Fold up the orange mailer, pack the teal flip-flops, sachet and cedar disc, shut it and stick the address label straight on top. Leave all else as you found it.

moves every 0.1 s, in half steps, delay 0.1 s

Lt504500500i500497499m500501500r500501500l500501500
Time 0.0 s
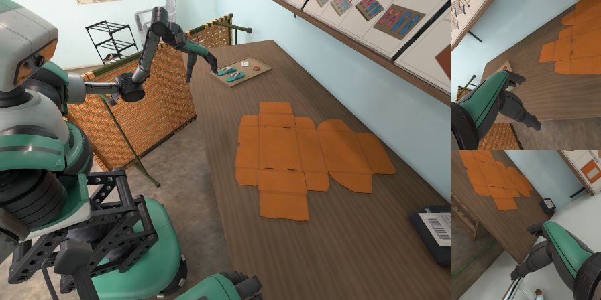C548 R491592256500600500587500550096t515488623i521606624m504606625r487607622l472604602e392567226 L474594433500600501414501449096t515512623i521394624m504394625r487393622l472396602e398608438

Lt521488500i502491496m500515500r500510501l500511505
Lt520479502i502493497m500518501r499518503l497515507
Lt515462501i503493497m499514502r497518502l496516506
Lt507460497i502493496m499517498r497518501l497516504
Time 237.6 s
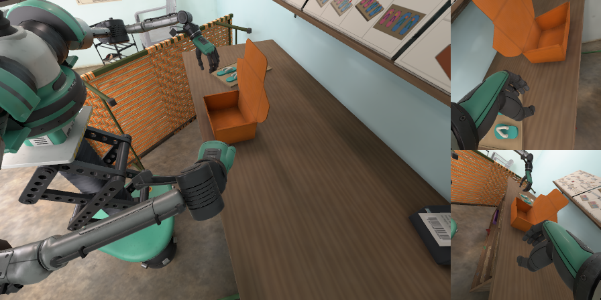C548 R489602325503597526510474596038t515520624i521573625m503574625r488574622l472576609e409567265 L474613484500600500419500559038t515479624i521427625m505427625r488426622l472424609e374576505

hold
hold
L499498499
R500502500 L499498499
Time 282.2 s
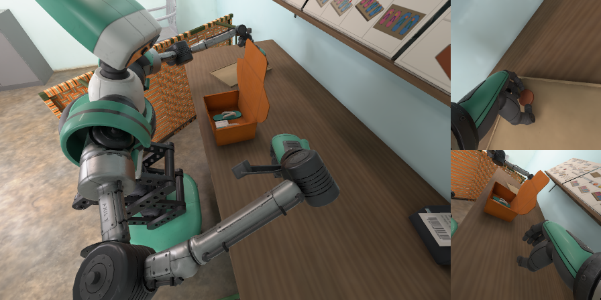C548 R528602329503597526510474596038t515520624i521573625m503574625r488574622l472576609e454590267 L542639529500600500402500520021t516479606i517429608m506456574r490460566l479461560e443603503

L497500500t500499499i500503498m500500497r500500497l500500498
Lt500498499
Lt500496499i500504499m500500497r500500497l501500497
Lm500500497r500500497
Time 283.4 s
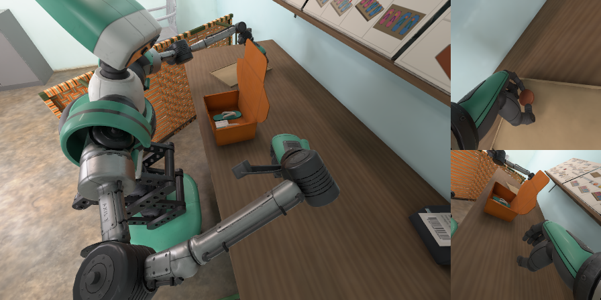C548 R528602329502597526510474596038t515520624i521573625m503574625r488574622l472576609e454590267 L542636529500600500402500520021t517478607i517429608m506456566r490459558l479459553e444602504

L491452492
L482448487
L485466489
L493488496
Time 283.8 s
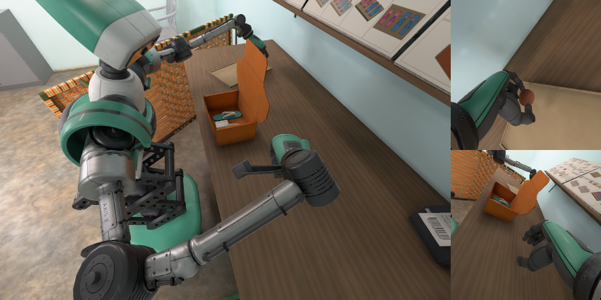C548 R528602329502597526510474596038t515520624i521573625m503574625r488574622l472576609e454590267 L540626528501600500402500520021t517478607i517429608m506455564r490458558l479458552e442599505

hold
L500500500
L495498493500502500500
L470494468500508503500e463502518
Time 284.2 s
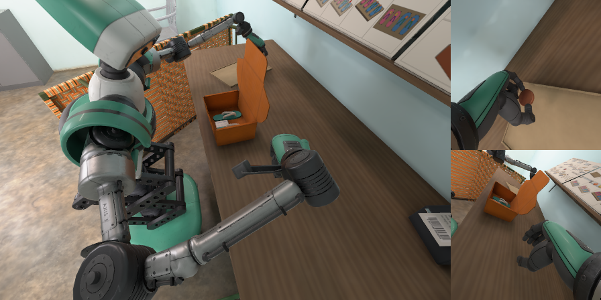C548 R528602329502597526510474596038t515520624i521573625m503574625r488574622l472576609e454590267 L539625527500600500402500520021t517478607i517429608m506455564r490458558l479458552e441599506

L442490439500514506500
L424488426500518508500
L421490424498518511500
L422490425498516514500
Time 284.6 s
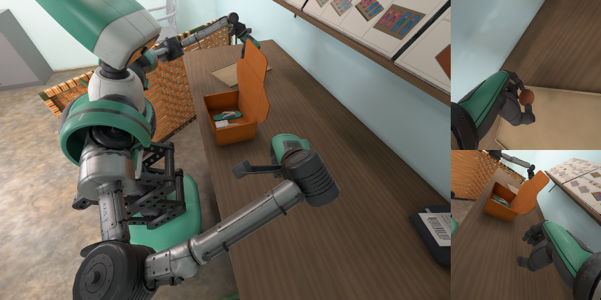C548 R528602329502597526510474596038t515520624i521573625m503574625r488574622l472576609e454589267 L528623517497600501404497529021t517478607i517429608m506455564r490458558l479458552e430600511

L422490425499516516500
L422488425499516516500
L422486425498516514500
L422486422498516514500
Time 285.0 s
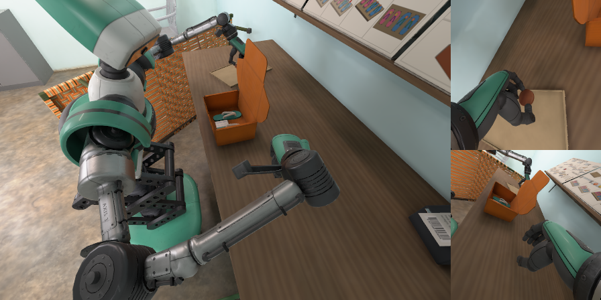C548 R528602329502597526510474596038t515520624i521573625m503574625r488574622l472576609e454589267 L511621500487599503409487540021t517478607i517429608m506455564r490458558l479458552e418598514

L426488420496518513500
L430486416496518510500
L436486413497520506500
L444486407497522503500e485482502
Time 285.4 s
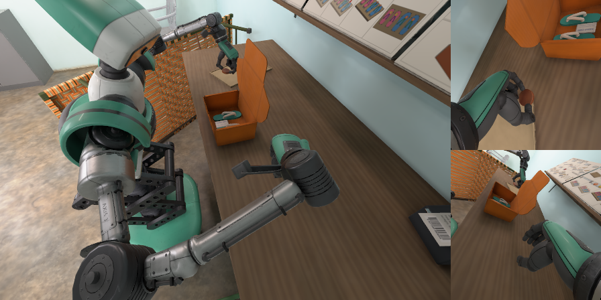C548 R528602329502597526510474596038t515520624i521573625m503574625r488574622l472576609e454589267 L495619483480598504416480551021t517478607i517429608m506455564r490458558l479458552e409593516

L451486402494526500500e500492500
L463486397493528496500e514508499
L476490392491532492500
L491490390491534489500
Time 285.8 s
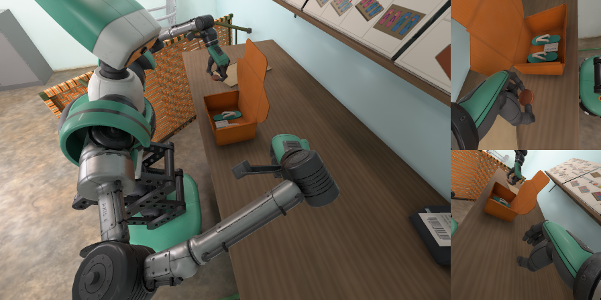C548 R528602329502597526510474596038t515520624i521573625m503574625r488574622l472576609e454589267 L484616463481598506427482566021t517478607i517429608m506455564r490458558l479458552e409592516

L503494392492536488500
L513496393491538486500
L518498393491538486500
L521502395491534489500
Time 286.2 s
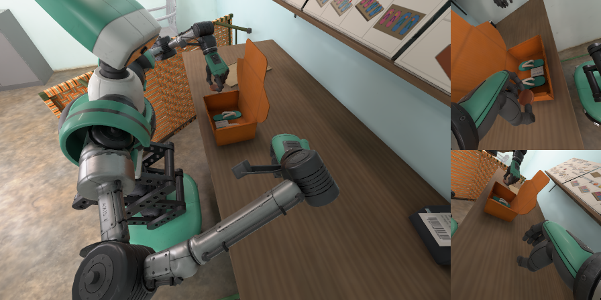C548 R528602329502597526510474596038t515520624i521573625m503574625r488574622l472576609e454589267 L485615439492600504447492584021t517478607i517429608m506455564r490458558l479458552e425601512

L523510400494528492500e585526453
L522536412495522493500
L517562430497518495500
L511578461497514497500
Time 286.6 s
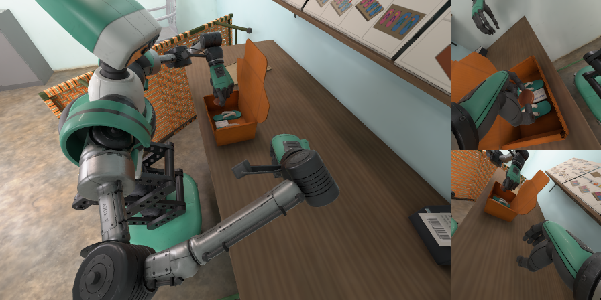C548 R528602329502597526510474596038t515520624i521573625m503574625r488574622l472576609e454590267 L490619418498600501466498594021t517478607i517429608m506455564r490458558l479458552e443608502

L504582490497512497500
L502566504499508499500
L502542504
L501524501
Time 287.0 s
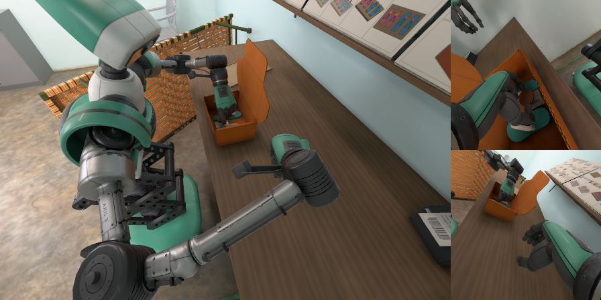C548 R528602329503597526510474596038t515520624i521573625m503574625r488574622l472576609e454589267 L492635413499600500475500597021t517478607i517429608m506455564r490458558l479458552e442615499

L499518501
hold
hold
hold
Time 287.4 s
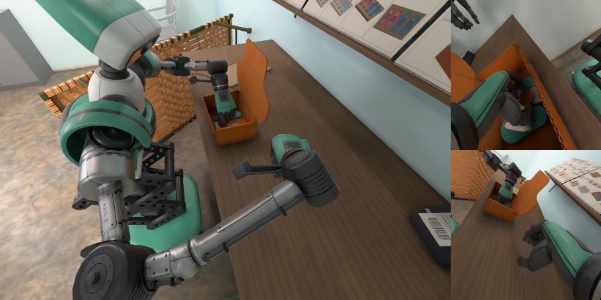C548 R528602329502597526510474596038t515520624i521573625m503574625r488574622l472576609e454589267 L492639413499600500475500597021t517478607i517429608m506455564r490458558l479458552e440616500

L500500500t500498499i500502499
Lt500500499i500501500
L500502500t500501500i500499500
Lt500502500i500498500
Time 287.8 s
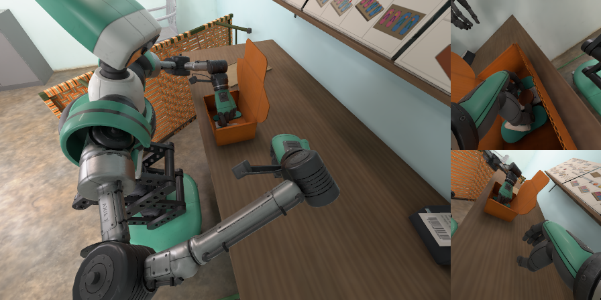C548 R528602329502597526510474596038t515520624i521573625m503574625r488574622l472576609e454589267 L492639413500600500475500597021t517478607i517429608m506455564r490458558l479458552e440616500

Lt500503501i500497500
Lt499503500i500497500
Lt499506502i499493501m500501504r500500502l500501502
Lm500501507
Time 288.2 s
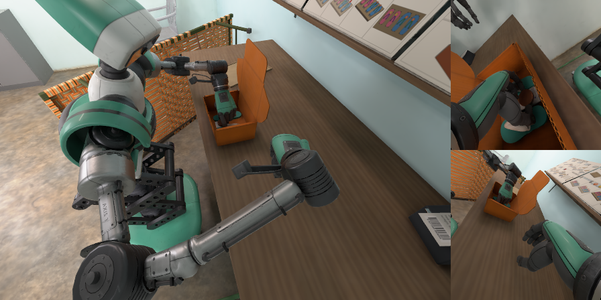C548 R528602329502597526510474596038t515520624i521573625m503574625r488574622l472576609e454589267 L492639413499600500475500597026t516481607i517426608m506455564r490458558l479458552e440617500

Lt500503501m500501507r500501506l501502503
Lm500500505l501502503
Lm500500503r500501505l500501503
Lm500500502l500501502
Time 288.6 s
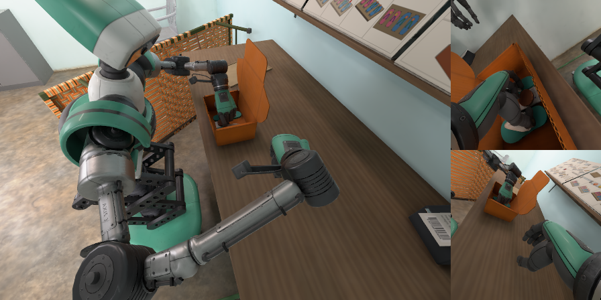C548 R528602329503597526510474596038t515520624i521573625m503574625r488574622l472576609e454589267 L492639413500600500475500597032t516485608i516421609m506456572r490459563l479461556e440617500

L500496500i499500500l500500502
L500490500m500500501
L499466499l500500501
L497432497l500500501
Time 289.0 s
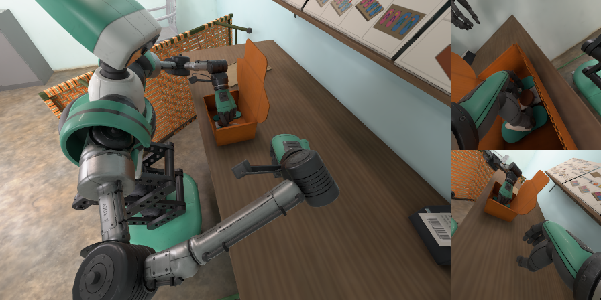C548 R528602329502597526510474596038t515520624i521573625m503574625r488574622l472576609e454589267 L492638413499600500475500597032t516486608i515420609m506457574r490460566l479461558e441616500

L496410507499498501500
L493404523497496503500
L487418550497494506500
L482448580498492511500e454466539
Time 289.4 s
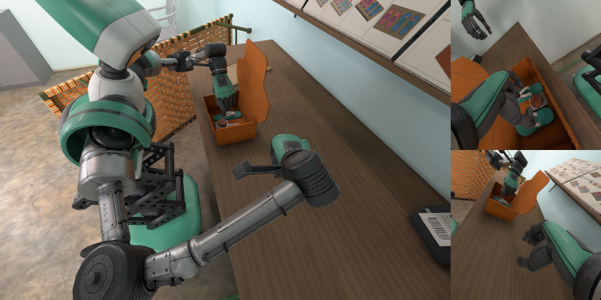C548 R528602329502597526510474596038t515520624i521573625m503574625r488574622l472576609e454589267 L491621415499600499474501596033t516486608i515420609m506456574r490460566l478461559e444610500

L480470600498488514500
L479478607495488514500
L480482609495486514500
L482482607497484516500
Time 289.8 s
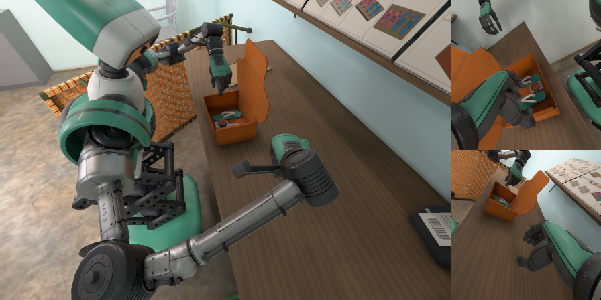C548 R528602329502597526510474596038t515520624i521573625m503574625r488574622l472576609e454589267 L486612434491599496466501594033t516486608i515420609m506456574r490460566l478461559e431604509

L486480608495482514500
L492480611494478513500
L505482612494474513500
L519484608492470515500
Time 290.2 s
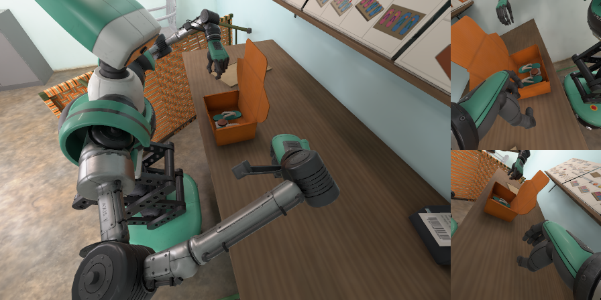C548 R528602329502596526510474596038t515520624i521573625m503574625r488574622l472576609e454589267 L483608457482598490453501588033t516486608i515420609m506456574r490460566l479461559e414597515

L529484599492470515500
L534486585494472513500
L527492559496478510500e514500499
L513498528497490506500
